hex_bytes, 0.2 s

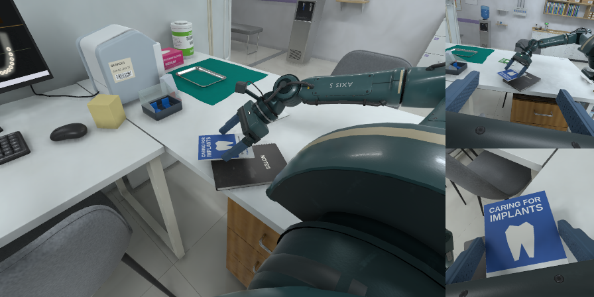R 7 359 454, -71 70 -4, -7 -1 100, 104. L -273 161 79, 64 7 77, 76 11 -64, 110. Camera 1215, 0 64 77, 100 0 0

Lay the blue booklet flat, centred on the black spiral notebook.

67E76C68287880677E25C800800800800800800000
